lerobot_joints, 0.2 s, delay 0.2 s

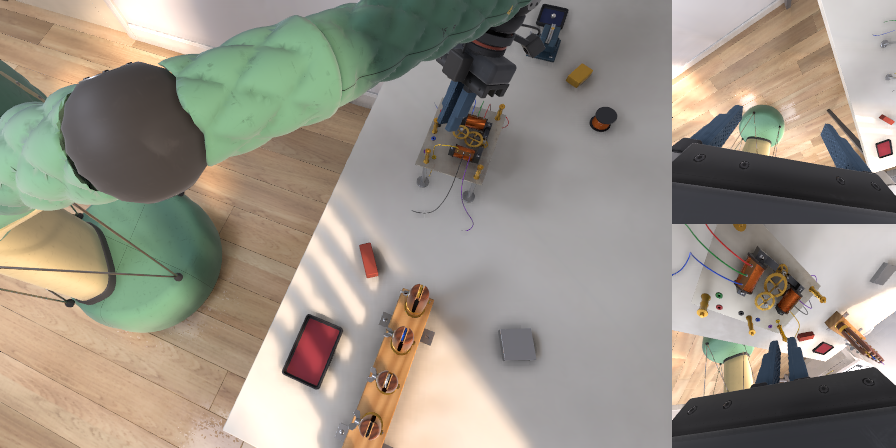R joints -55 145 34 70 124 -101 15, 856 -488 164, -45 -23 -86, 6 -97 23, 12. L joints 114 18 -87 93 -67 98 -102, 704 -105 337, 0 0 -100, 0 -100 0, 110. Torso joints 503. Camera 566 -812 794, 7 37 -93, 89 -44 -10
{"right_j1.pos": -55.2, "right_j2.pos": 145.4, "right_j3.pos": 33.9, "right_j4.pos": 70.3, "right_j5.pos": 123.5, "right_j6.pos": -100.9, "right_j7.pos": 14.7, "right_grip.pos": 11, "left_j1.pos": 113.8, "left_j2.pos": 17.6, "left_j3.pos": -87.3, "left_j4.pos": 93.0, "left_j5.pos": -67.1, "left_j6.pos": 98.2, "left_j7.pos": -102.3, "left_grip.pos": 100, "t1.pos": 503.2}

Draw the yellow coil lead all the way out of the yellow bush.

{"right_j1.pos": -57.4, "right_j2.pos": 145.7, "right_j3.pos": 36.4, "right_j4.pos": 68.2, "right_j5.pos": 122.0, "right_j6.pos": -102.3, "right_j7.pos": 14.9, "right_grip.pos": 11, "left_j1.pos": 113.8, "left_j2.pos": 17.7, "left_j3.pos": -87.2, "left_j4.pos": 93.1, "left_j5.pos": -67.1, "left_j6.pos": 98.2, "left_j7.pos": -102.3, "left_grip.pos": 100, "t1.pos": 503.3}
